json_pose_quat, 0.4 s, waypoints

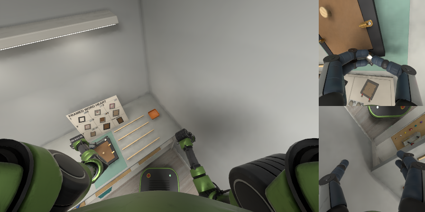R 368 -218 110, 9 2 -100, -6 100 2, 111, tips 0 -65 146, 12 64 147, -12 63 146. L 347 594 26, 13 -22 -97, -23 94 -25, 6, tips 0 8 127, 12 -15 131, -12 -15 130. Base. Head 0 55. Camera 104 1 1018, 57 0 -82, 0 -100 0
{"right": {"position": [0.368, -0.218, 0.110], "rotation": [0.044, -0.029, 0.999, 0.009], "gripper": 0.111, "thumb": [0.000, -0.065, 0.146], "index": [0.012, 0.064, 0.147], "middle": [-0.012, 0.063, 0.146]}, "left": {"position": [0.347, 0.594, 0.026], "rotation": [0.050, -0.121, 0.984, -0.119], "gripper": 0.006, "thumb": [0.000, 0.008, 0.127], "index": [0.012, -0.015, 0.131], "middle": [-0.012, -0.015, 0.130]}, "base": [0.000, 0.000, 0.000], "head": [-0.002, 0.959]}

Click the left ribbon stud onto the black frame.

{"right": {"rotation": [0.044, -0.029, 0.999, 0.010]}, "left": {"position": [0.347, 0.593, 0.018], "rotation": [0.050, -0.121, 0.984, -0.123], "gripper": 0.000, "thumb": [0.000, 0.005, 0.126], "index": [0.012, -0.009, 0.128], "middle": [-0.012, -0.012, 0.129]}}
